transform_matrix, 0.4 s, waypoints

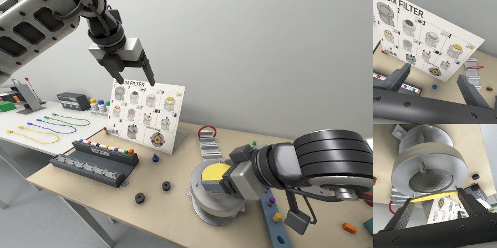R 348 14 129, 31 57 -76, -88 48 0, 89. L 461 312 315, 56 12 -82, 18 -98 -2, 97. Base. Head 19 32. Camera 125 29 404, 81 27 -52, 32 -95 0
right matrix: -0.365 -0.878 0.311 0.348 -0.668 0.480 0.569 0.014 -0.648 0.000 -0.762 0.129; gripper: 0.089
left matrix: 0.811 0.182 0.556 0.461 0.136 -0.983 0.123 0.312 0.569 -0.024 -0.822 0.315; gripper: 0.097
base: 0.000 0.000 0.000
head: 0.326 0.551

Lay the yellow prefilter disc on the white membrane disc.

right matrix: -0.366 -0.877 0.312 0.349 -0.666 0.481 0.570 0.014 -0.650 0.001 -0.760 0.111; gripper: 0.086
left matrix: 0.811 0.180 0.557 0.461 0.135 -0.983 0.122 0.312 0.570 -0.024 -0.821 0.315
